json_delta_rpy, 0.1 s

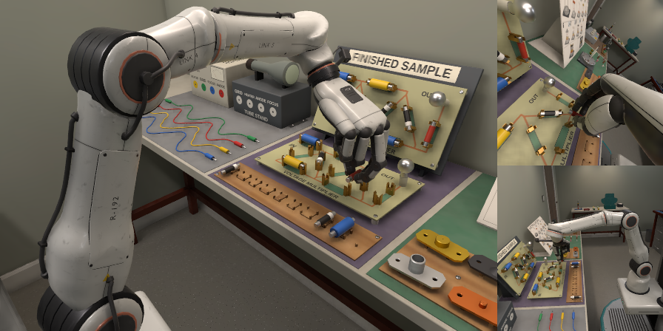R 615 -34 68, -1 -1 -100, 3 -100 1, 8, tips 21 54 176, 34 82 178, 9 84 177, -14 59 85, -31 57 77. Base. Camera 29 -460 483, 51 71 -49, 79 -61 -5

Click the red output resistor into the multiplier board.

{"arm": {"position": {"x": 11.3, "y": -12.4, "z": -5.3}, "grip": 0.00, "thumb": {"thumb_x": -0.1, "thumb_y": 1.9, "thumb_z": -0.9}, "index": {"index_x": -0.8, "index_y": -1.6, "index_z": 0.0}, "middle": {"middle_x": 0.2, "middle_y": -1.1, "middle_z": 0.0}, "little": {"little_x": 0.0, "little_y": 1.0, "little_z": -0.8}}}
